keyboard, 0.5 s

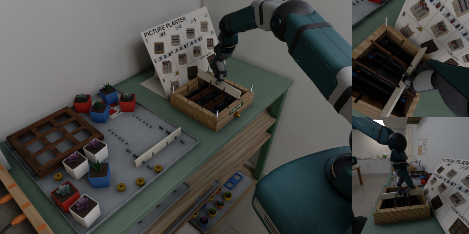R 193 632 962, 34 85 -40, -49 52 70, 0, tips 40 60 110, 20 43 118, 5 34 78. Base. Camera 730, -1 65 76, 100 1 0

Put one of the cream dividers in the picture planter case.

> d1 f7 w1
